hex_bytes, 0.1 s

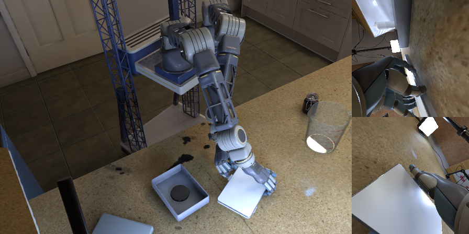R 206 907 627, -3 100 2, 83 4 -56, 0, tips 54 80 67, 19 77 88, 4 77 93, -11 76 90. L 125 887 664, 53 72 -45, 55 11 83, 27, tips 17 -5 103, 20 -53 105, 6 -37 62, -8 -28 56. Camera 909, -5 67 74, 100 8 0

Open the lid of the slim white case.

7FB7FC800800800801FFF8008008008008008008008008008008008007FF7FE7F882B7F77A8AC9800800800800800800800800800800800800
